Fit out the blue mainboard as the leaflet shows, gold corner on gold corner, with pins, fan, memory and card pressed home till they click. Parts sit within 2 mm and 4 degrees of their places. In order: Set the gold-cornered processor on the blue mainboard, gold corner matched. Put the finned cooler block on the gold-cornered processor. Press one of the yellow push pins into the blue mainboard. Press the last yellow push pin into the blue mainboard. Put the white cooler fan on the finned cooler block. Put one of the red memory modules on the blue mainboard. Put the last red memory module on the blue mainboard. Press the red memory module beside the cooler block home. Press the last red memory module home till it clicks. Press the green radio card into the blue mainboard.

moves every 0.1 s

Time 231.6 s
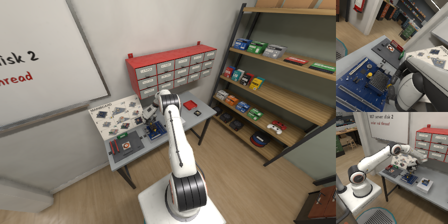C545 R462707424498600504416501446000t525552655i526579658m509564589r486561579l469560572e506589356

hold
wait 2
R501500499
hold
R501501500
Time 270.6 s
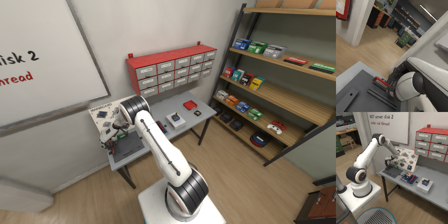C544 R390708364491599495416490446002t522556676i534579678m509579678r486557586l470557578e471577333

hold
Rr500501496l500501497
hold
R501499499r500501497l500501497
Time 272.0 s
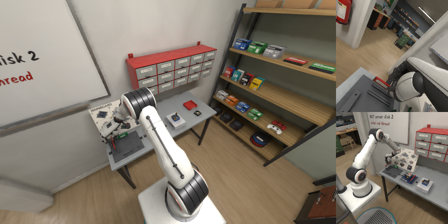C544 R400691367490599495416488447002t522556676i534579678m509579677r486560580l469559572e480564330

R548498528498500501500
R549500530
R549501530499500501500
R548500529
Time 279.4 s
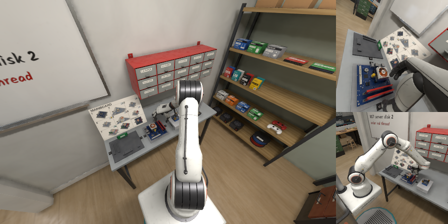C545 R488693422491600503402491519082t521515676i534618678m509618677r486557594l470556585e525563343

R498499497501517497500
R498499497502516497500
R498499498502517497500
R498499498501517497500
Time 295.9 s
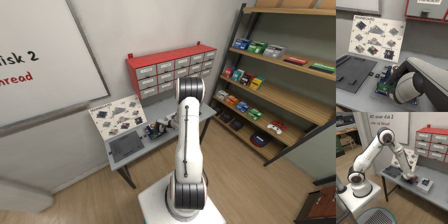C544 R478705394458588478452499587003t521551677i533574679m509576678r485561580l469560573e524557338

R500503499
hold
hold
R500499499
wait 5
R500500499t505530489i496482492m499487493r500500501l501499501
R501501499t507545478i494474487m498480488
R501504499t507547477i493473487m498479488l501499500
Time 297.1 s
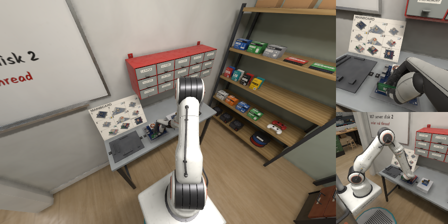C544 R478705394458588478452498587002t521551676i533574678m510576677r485560581l469559573e524557338

R501506498t507548477i493472487m497479488r500501499l500500499
R501509498
R500511497
R499513496t505548476i492474488m496478488
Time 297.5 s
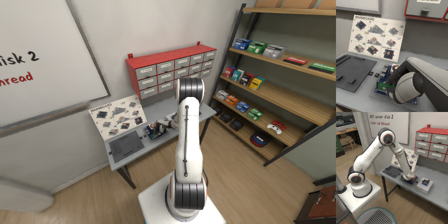C544 R478706395458588479451498587002t524552676i534574679m512576677r486561580l468559572e524558339

R499515495
R499516495
R499515496
R498509497
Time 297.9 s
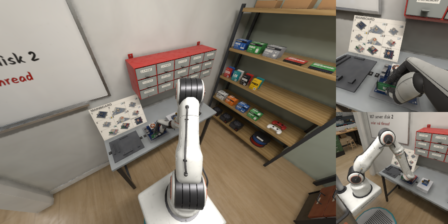C544 R478706395457588479451497587002t524552676i536574679m509576677r486561580l468559572e524559340

R498504497
R498503497
hold
hold
R498502497499500500500t502526491i495487495m499488494
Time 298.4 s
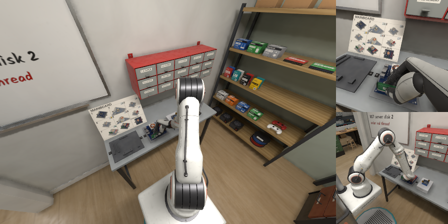C544 R478706395458588479452498587002t524552676i536574679m509576678r486561580l468559572e524558339

R498501497t501500500i500499500m500499500
R499500497t500499500i500501500m500501500
R499499497t500499500i500502500m500502500
Rt500499499i500502499m500502499
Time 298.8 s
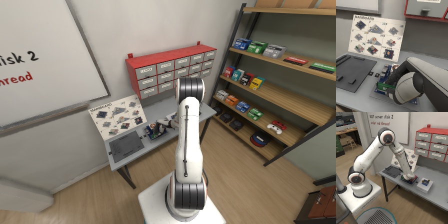C545 R478705394458588478452499588006t523549677i537576679m509578678r486561580l468559572e524558338

R499498498t501498499i500502499m500502499
R500496499t500492499i500515500m500508499r500497504l501498504
R500491499t499488501i498519499m500514500r500496505
R500482499t498485501i498519499m500517501r500498510l501497508
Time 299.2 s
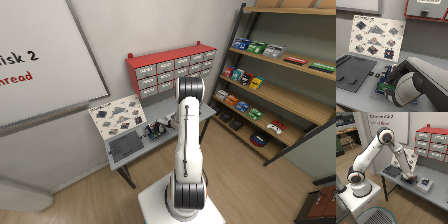C544 R478704394458588478452499587018t523545676i536585679m509584677r486559582l469558574e524556337

R502474499t499484501i498515500m500517501r500499508
R510470500t499488500i499510500m500513500l501500505
R519469500500500500500t500495500r500500503l501500502
R529470501r500500503l501500503
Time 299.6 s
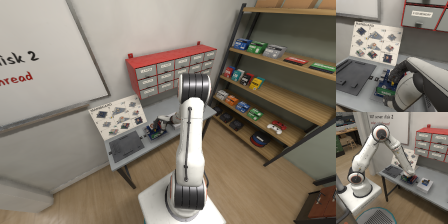C544 R482692394458588479452499588056t521527677i534604678m509605678r486557591l469556582e526549328

R535474502
R538476502
R538478502l500500501
R531483501
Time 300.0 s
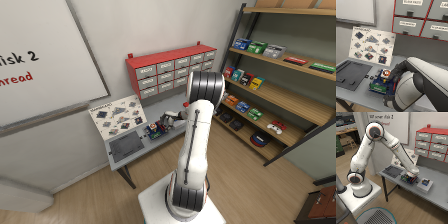C544 R498681395458588479452498588056t522528677i534605678m509605678r486557594l470556584e532544321

R522488500
R511494500
hold
hold
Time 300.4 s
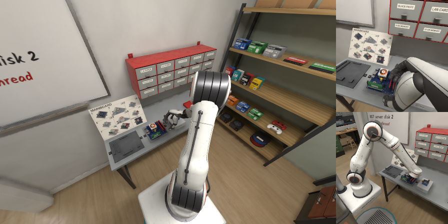C544 R504678395458588478452499588056t522528677i534605678m509605678r486557594l469556584e534544320

hold
hold
hold
hold
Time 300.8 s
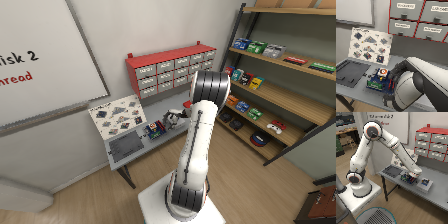C544 R504678395458588478452499588056t522528677i534605678m509605678r486557594l469556584e534544320

hold
hold
hold
hold
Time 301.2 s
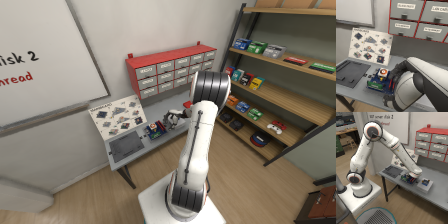C544 R504678395458588478452499588056t522528677i534605678m509605678r486557594l469556584e534544320

done
